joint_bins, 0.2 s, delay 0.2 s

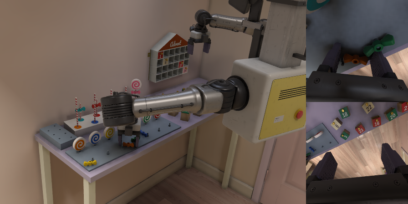R joints 113 20 -94 84 -69 96 -116, 544 -59 348, 0 0 -100, 0 -100 0, 94. L joints 92 86 -118 124 75 -69 10, 339 434 26, 0 0 -100, -51 -86 0, 64. Torso joints 339. Base. Camera -728 986 764, 78 -48 -41, -50 -86 7

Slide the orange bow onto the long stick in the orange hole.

128 128 128 128 128 128 128 255 128 128 128 128 128 128 128 129 128 128 128 128
